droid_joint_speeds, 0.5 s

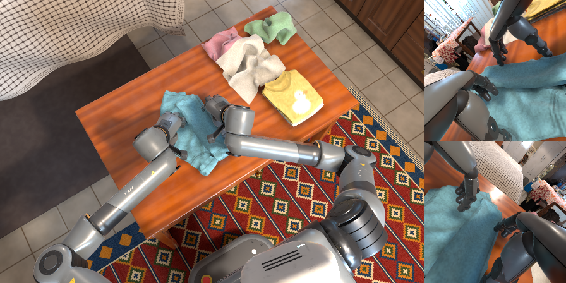R joints 22 45 -38 121 20 -81 55, 554 -162 794, 1 0 -100, 100 -1 1, 96, tips 16 -11 122, 29 104 124, 6 105 125, -18 105 121. L joints 60 46 -71 108 49 -53 37, 568 -24 800, 1 0 -100, -71 70 -1, 69, tips 17 -4 124, 27 -89 125, 6 -90 125, -16 -90 121. Torso joints 542. Base. Camera 143 74 1834, 32 -17 -93, -50 -87 -1

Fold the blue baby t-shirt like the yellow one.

[0.00, -0.03, -0.02, -0.02, -0.05, -0.04, 0.07, 0.00, 0.000, 0.000, 0.000, 0.000, 0.000, 0.000, 0.000, 0.000, 0.000, 0.000, 0.000, 0.000, -0.01, -0.03, -0.01, -0.03, -0.02, 0.01, 0.00, 0.28, 0.000, 0.000, 0.000, 0.000, 0.000, 0.000, 0.000, 0.000, 0.000, 0.000, 0.000, 0.000, 0.000, 0.000, 0.000, 0.000]
